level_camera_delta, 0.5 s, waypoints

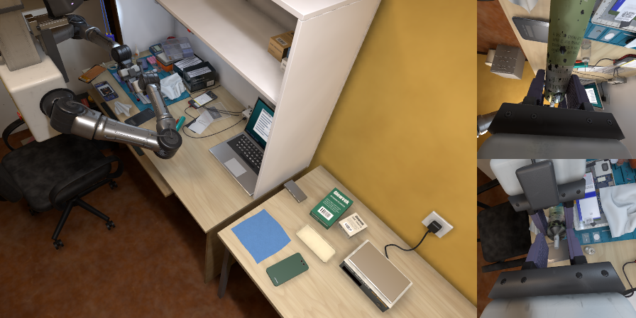R -372 1133 1311, -44 70 56, 79 0 62, 34. L -399 1168 1344, 39 79 -48, 79 -1 62, 39. Base. Camera 1316, 8 78 62, 99 -10 0

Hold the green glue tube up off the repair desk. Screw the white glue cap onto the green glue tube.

R519478468498495496500 L491507509507500504499 B500500500
